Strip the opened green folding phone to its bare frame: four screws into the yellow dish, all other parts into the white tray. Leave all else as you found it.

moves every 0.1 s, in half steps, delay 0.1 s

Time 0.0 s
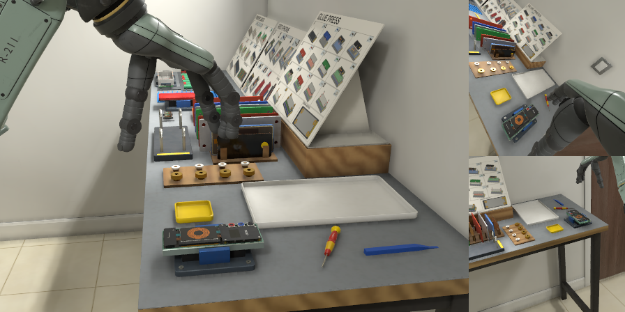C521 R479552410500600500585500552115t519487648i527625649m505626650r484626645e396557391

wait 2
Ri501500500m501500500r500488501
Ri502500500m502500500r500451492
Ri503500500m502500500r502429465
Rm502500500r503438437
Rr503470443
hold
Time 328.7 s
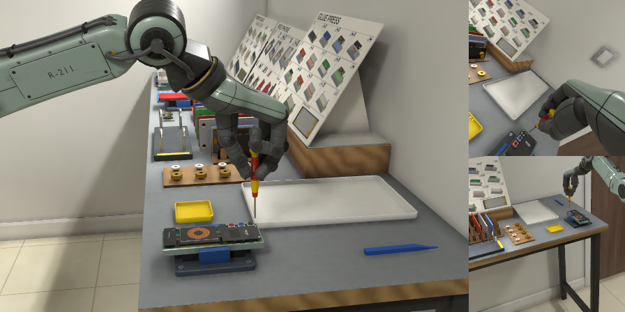C521 R506572426509599509594489531001t521545648i531567651m508563650r486551570e391534401

R498502506498554500500
R500500504498554500500
R500502504498554500500
R500502506498552500500
R500502506498554500500
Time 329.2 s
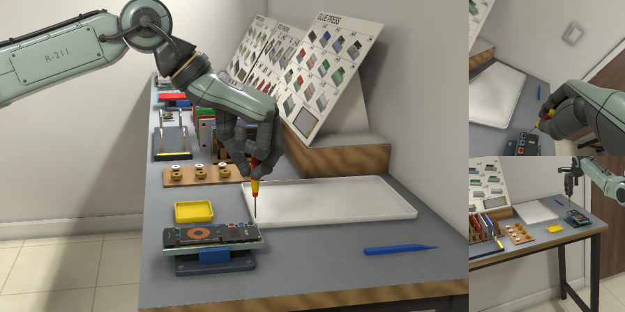C521 R506572427512599503597489479001t521545648i531567651m508563650r486551570e387535406

R502500504498560500500
R504500506498564502500
R504502506498566502500
R504502506498568502500
R504500506498574502500
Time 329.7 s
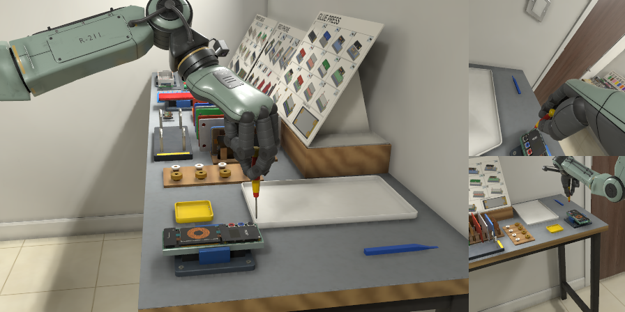C521 R507572428512599496569489429001t521545648i531567651m508563650r486551570e395532414

R504498506498576502500
R504500504500568504500
R504500502500560504500
R504498502500554502500
R504498502500552502500
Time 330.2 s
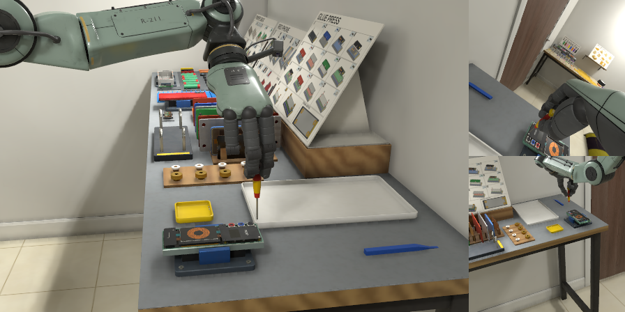C521 R508572429507599490512489401001t521545648i531567651m508563650r486551570e415519426

R502500500500546502500
R504500500500538502500
R502502500500524502500
hold
Rt501505499
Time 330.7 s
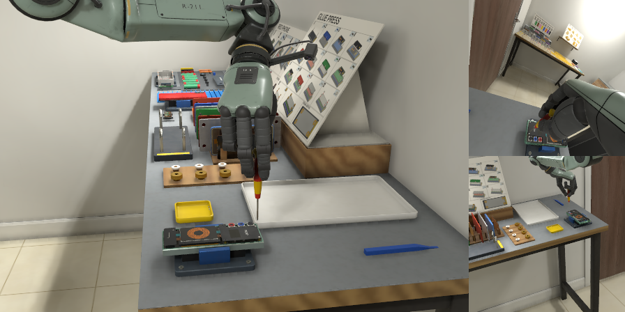C521 R508573429503599488479489403001t521545648i531567651m508563650r486551570e431504432

Rt501504499i499495498
Rr500499501
Rr500499502
hold
R500502500502500502500
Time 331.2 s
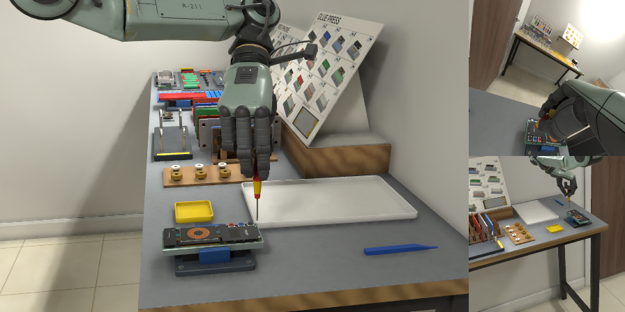C521 R508573429503599488479489403001t521544649i531566650m508563650r487550571e431504432

R500504500502502504500
R500506500502502504500
R502508500
R500510500
R500508500
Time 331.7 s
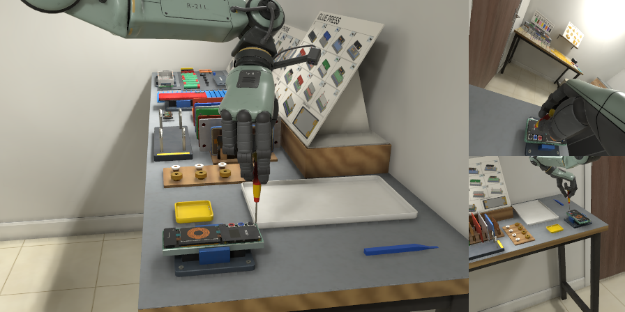C521 R508575429500599490478490403001t521544649i531566650m508563650r487550571e433502432

R500504500
hold
hold
R500492500
R498486500
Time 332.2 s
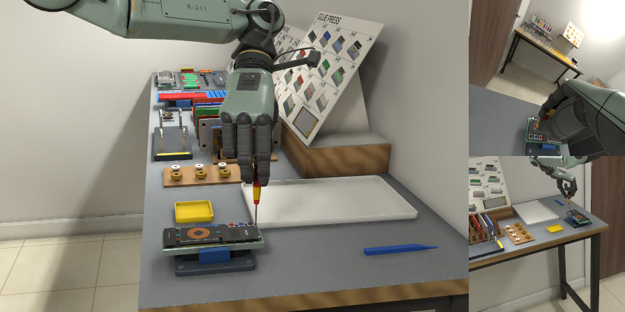C521 R508575429500599490479490403001t521544649i531566650m508563650r487550571e434501432

R498486500
R500492500
hold
hold
hold
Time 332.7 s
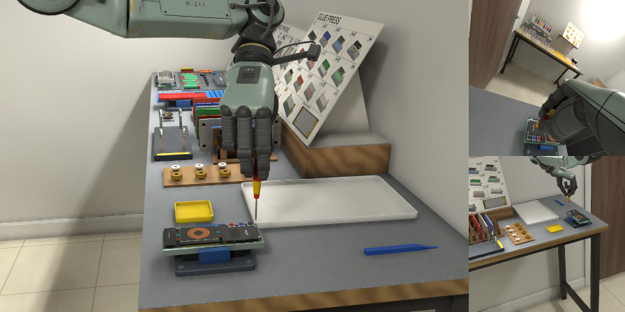C521 R508573429500599490479490403001t521544649i531566650m508563650r487550571e433502432

R500506500
R498512500
R500514500
R500512500502498500500
hold
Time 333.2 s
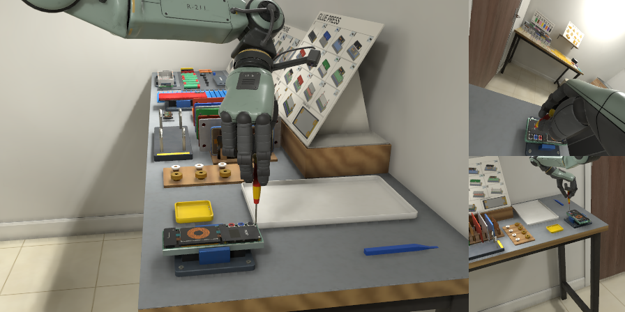C521 R508575429500599490479490403001t521544649i531566650m508563650r487550571e433502432

hold
Rt501505499
hold
hold
R500504502500484500500t501506498i498494498r500501499
R498504500500466500500
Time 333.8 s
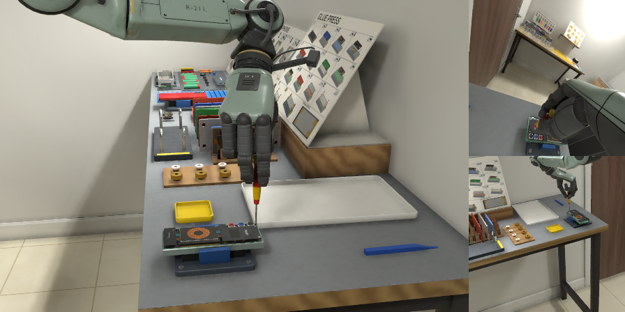C521 R508575429501600490481491402001t521545649i531567650m508563650r487550571e433502432

R494502500500456500500r500501498
R494502500500450500500
R496504498498446500500
R496504496498446500500
R496502498500440500500
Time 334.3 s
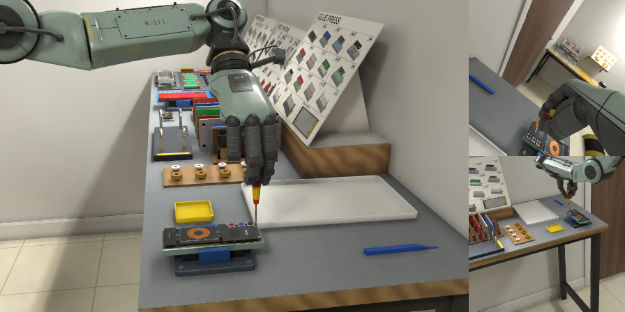C521 R507575429504600491525490404001t521545648i531567650m508563650r486551569e417518426

R494502496500430498500
R494504494500424498500
R494502494500428500500
R496502494500432500500
R498504494502434498500
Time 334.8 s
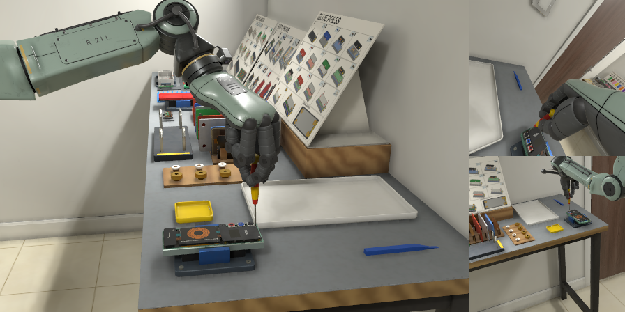C521 R506575428508600495579491439001t521545648i531567650m508563650r486551569e397531415

R498504496502436498500
R498504496500440500500
R498504494500444500500
R500504494502444500500
R502504494502444500500
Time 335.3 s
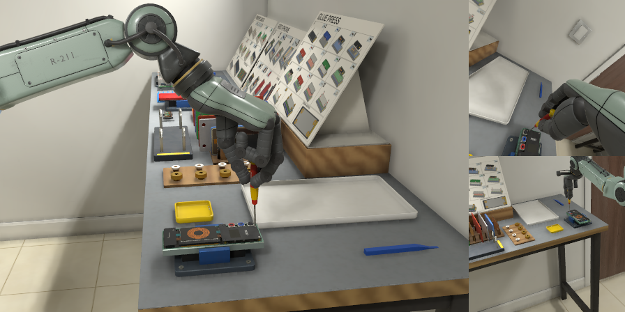C521 R506575427509600501599491492001t521545648i531567650m508563649r486551569e388535407

R502504494502446498500
R500504494502446500500
R502504494500446500500
R504504496500444500500
R504502496502442500500
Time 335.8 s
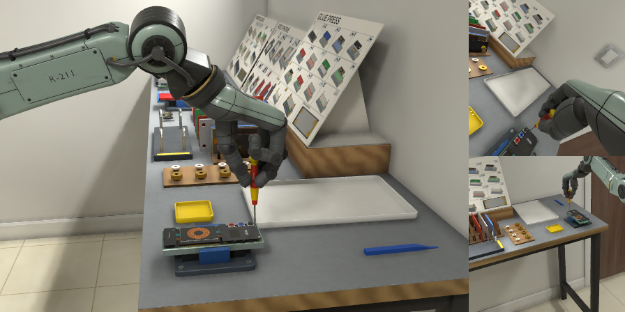C521 R506575426508600505590490542001t521545648i531567650m508563649r486551569e391534402

R504502496502440500500
R504502496500440502500
R504504496500434502500
R506504496500428502500
R506502496500428502500
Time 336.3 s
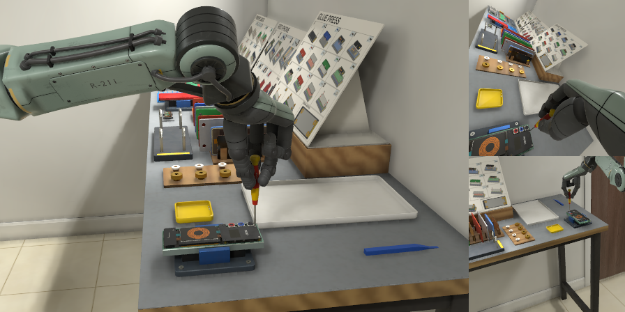C521 R507575426504600509551490586001t521545648i531567650m508563649r486551569e406528398

R506502498502436502500
R504504498500446502500
R502504498500450500500
R502502500500450500500
R504502500500456502500
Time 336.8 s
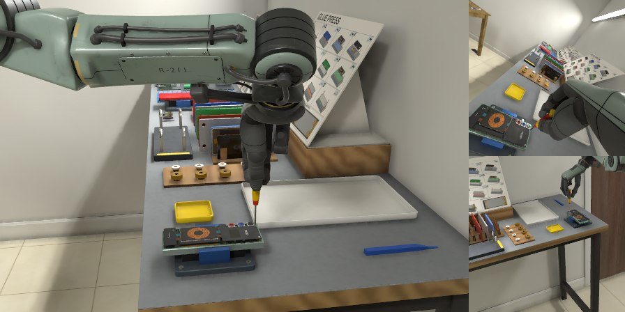C521 R508575425498599510498490599001t521545648i531567650m508563649r486551569e428514395

R504504500498464502500
R504502500498468500500
R500502502500478500500
hold
R500496500500506500500t501505499
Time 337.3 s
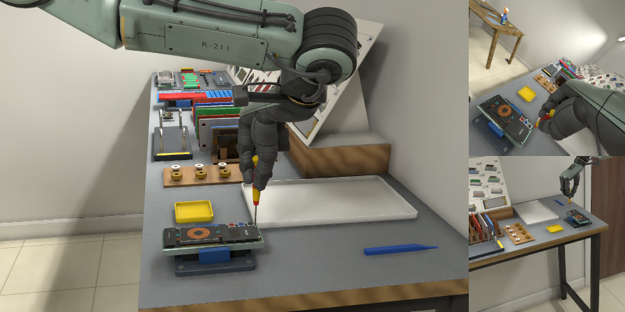C521 R508575426495599509469490595001t521545648i531567650m508563649r486551569e443498396

R500490500500516500500
R498490500500526500500
R496494498498536500500t501504499i499495498r500499501
R496496500500540500500t501505498i499494498
R496496500500542500500
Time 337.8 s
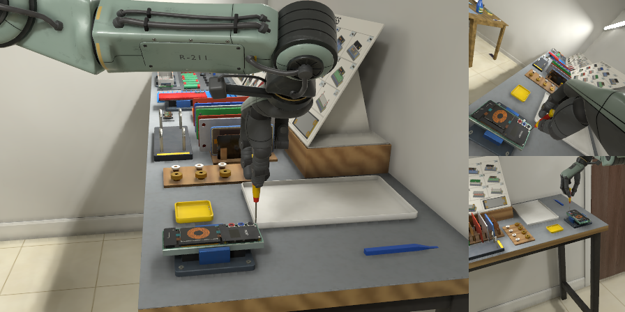C521 R508574425497600509492491599001t521545649i531567650m508563650r486551570e434508396

R496498500500542500500t501506498
R496498500500550500500i498494498m500499499r500501499
R496496500500560500500
R494496502500566498500
R494496504500566498500
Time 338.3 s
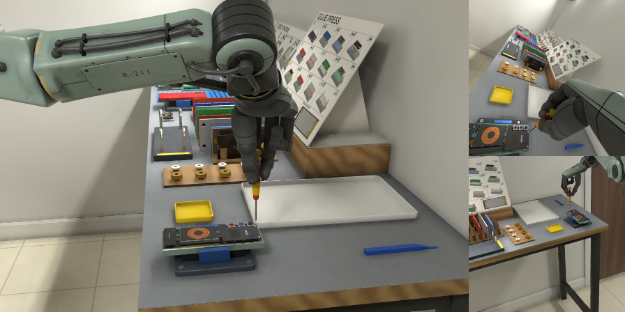C521 R507572425501600509540491591001t521545648i531567650m507563649r486551569e416523396

R494498504500564498500
R496500504500564498500
R498502504500564498500
R498500504500560500500
R498500504498556500500
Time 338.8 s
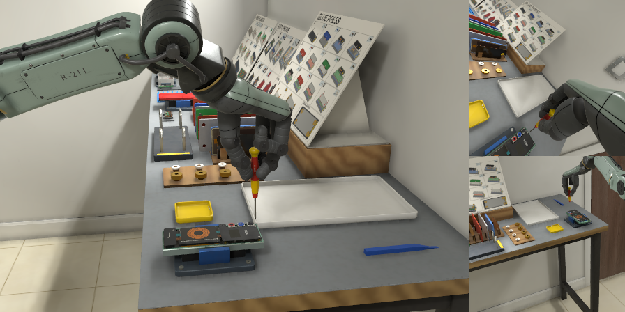C521 R506572426507599507585490551001t521545648i531567650m507563649r486551569e396533400

R498500504498556498500
R498502504498554498500
R500502504498554500500
R500502506498554500500
R500502506498554500500
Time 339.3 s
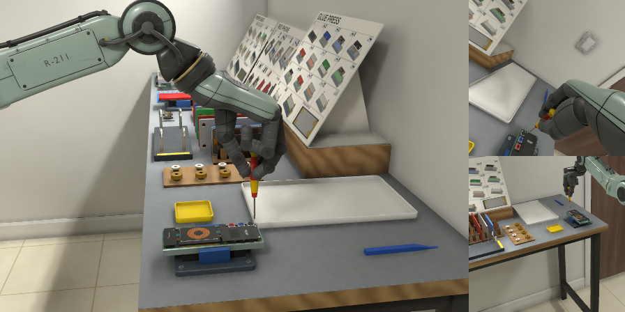C521 R506572427510599503600490501001t521545648i531567650m507563649r486551569e388535404

R500502506498554500500
R502500506498558500500
R504500506498562502500
R504500506498564502500
R504500506498566502500
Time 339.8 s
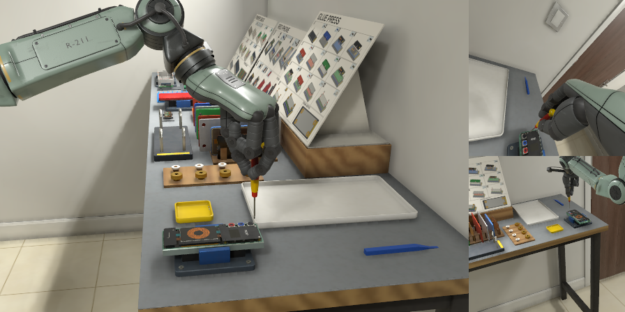C521 R506572428510599498585490448001t521545648i531567650m507563649r486551569e392534411

R504502504498570502500
R504500504498574502500
R504498504498576502500
R504498504500568504500
R504500504500558504500
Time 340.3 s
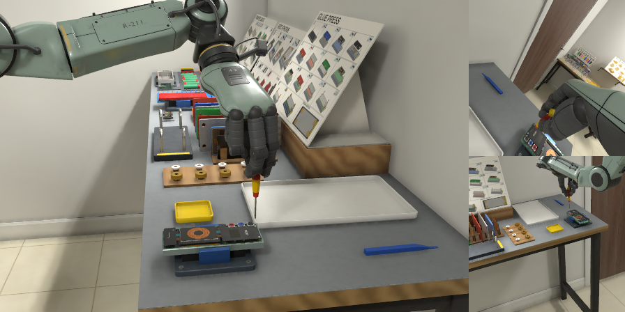C521 R507572428507599492533490406001t521545648i531567650m507563649r486551569e409524423

R504500502500554502500
R504498500500554502500
R502498500500546502500m501500501
R502500500500536502500
R502502500500522502500
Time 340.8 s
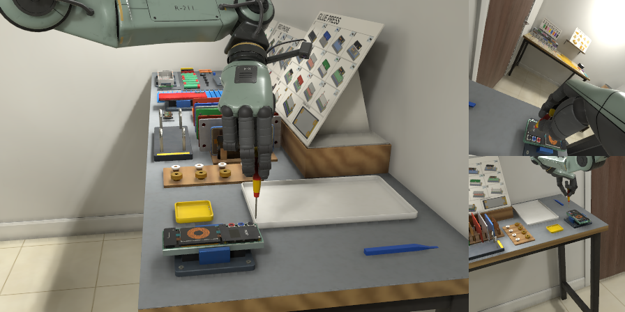C521 R508573429501599490485490402001t521545648i531567650m508563650r486551569e428508430

hold
Rt501505499
Rt500504499i499495498r500499501
hold
Rr500499502
